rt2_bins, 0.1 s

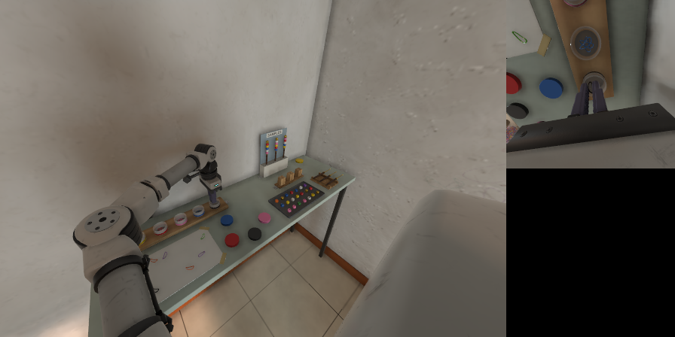R 798 -273 57, -1 0 -100, 100 1 -1, 9. Base. Camera 241 -57 551, 67 -54 -51, -62 -78 0

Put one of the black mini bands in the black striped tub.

0 128 127 124 128 128 128 241 128 128 128
